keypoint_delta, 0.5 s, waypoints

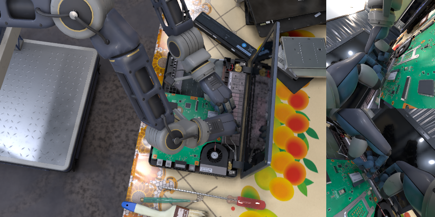R 150 901 271, 39 91 11, 88 -41 24, 0, tips 17 37 67, 14 40 105, 5 37 62, -8 34 56. L 137 902 300, 34 80 -50, -44 60 67, 0, tips 18 -37 67, 15 -40 104, 5 -37 62, -9 -34 56. Camera 936, -2 94 34, 100 2 0

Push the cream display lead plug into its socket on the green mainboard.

R500500502500500500500500500t500500500i500500500m500500500r500500500 L498502502t501499501i500500500m500500500r500500500
